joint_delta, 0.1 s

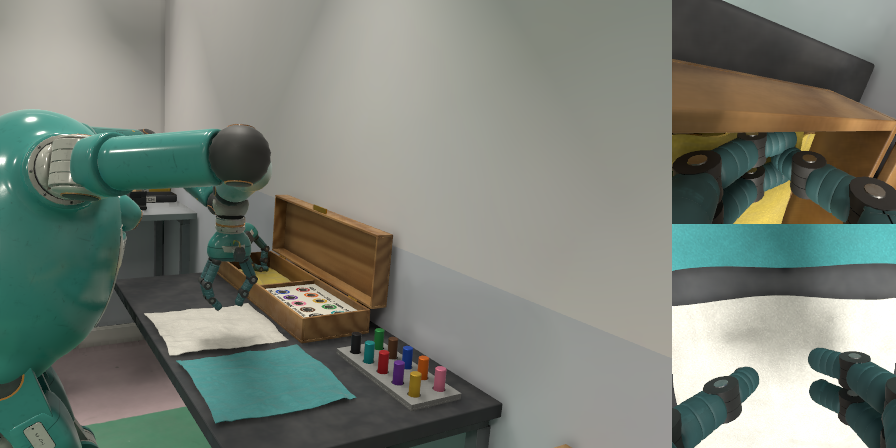R joints 95 80 -88 138 -94 72 79, 324 -220 94, 0 1 -100, -100 1 0, 32, tips 0 -25 146, 12 24 147, -12 24 147. L joints 86 64 -93 102 -135 50 95, 591 233 24, 57 -1 -82, 80 24 55, 0, tips 0 1 143, 12 0 144, -12 -1 145. Torso joints 459. Base. Camera -88 -1377 508, 49 85 -19, 87 -48 6

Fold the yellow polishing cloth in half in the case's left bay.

R501500500499501500500501t500500500i500500500m500500500 L500491501482507493491500t500481488i500514492m500516491 B500500500
